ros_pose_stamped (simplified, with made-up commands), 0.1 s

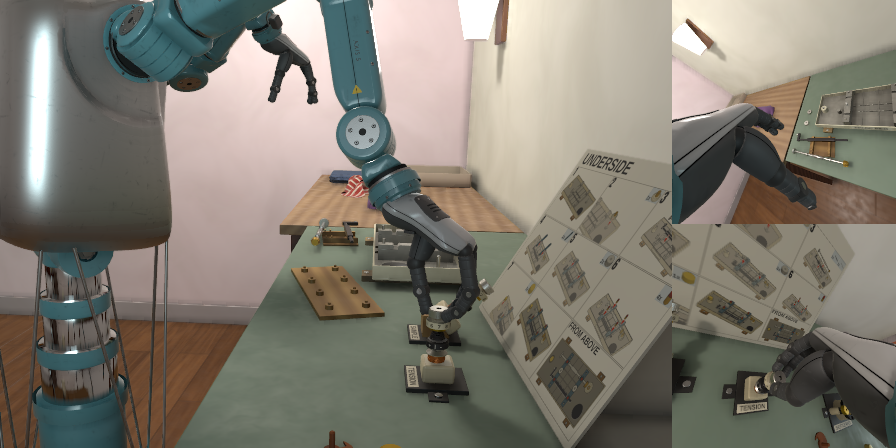R 159 -726 97, 0 0 -100, 14 -99 0, 14, tips 13 31 123, 25 58 125, 7 61 125. L 464 -91 347, 0 0 -100, -100 0 0, 96, tips 15 12 123, 21 -106 124, 4 -106 125. Base. Camera -416 -1132 332, 69 70 -19, 72 -70 2
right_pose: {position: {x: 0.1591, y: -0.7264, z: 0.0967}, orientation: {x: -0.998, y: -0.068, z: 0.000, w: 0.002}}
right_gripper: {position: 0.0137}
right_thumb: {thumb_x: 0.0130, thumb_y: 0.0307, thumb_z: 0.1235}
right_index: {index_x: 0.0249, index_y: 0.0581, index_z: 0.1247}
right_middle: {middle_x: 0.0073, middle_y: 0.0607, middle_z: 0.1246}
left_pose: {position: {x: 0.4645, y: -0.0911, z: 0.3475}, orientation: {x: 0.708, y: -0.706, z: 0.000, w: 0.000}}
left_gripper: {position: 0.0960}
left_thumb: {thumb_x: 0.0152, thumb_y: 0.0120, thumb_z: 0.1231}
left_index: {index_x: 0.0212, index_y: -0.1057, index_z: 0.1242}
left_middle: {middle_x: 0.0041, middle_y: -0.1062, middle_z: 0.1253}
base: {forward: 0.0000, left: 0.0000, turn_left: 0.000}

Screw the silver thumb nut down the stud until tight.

right_pose: {position: {x: 0.1588, y: -0.7269, z: 0.0976}, orientation: {x: -0.999, y: 0.041, z: -0.001, w: 0.002}}
right_gripper: {position: 0.0005}
right_thumb: {thumb_x: 0.0195, thumb_y: 0.0575, thumb_z: 0.1135}
right_index: {index_x: 0.0216, index_y: 0.0467, index_z: 0.1196}
right_middle: {middle_x: 0.0056, middle_y: 0.0472, middle_z: 0.1185}
left_pose: {position: {x: 0.4639, y: -0.0912, z: 0.3473}, orientation: {x: 0.708, y: -0.707, z: 0.000, w: 0.000}}
